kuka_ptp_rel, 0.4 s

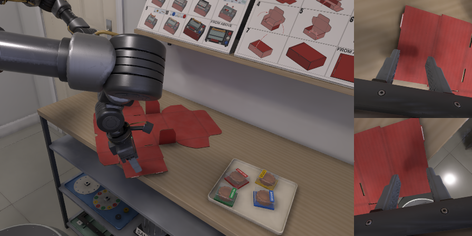R joints 87 27 -125 114 -52 -37 0, 488 -201 843, 36 3 -93, -16 -98 -9, 45. L joints 83 42 -121 102 -32 -28 -48, 565 264 841, 44 -15 -88, -16 -98 9, 45. Torso joints 794. Base. Camera 269 -829 1417, 42 74 -52, 89 -45 7

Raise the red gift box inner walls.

R: PTP_REL {A1 -0.44, A2 2.07, A3 0.18, A4 -5.27, A5 3.74, A6 3.33, A7 -7.34}
L: PTP_REL {A1 -1.25, A2 -1.16, A3 0.74, A4 -4.92, A5 2.13, A6 1.34, A7 -2.51}
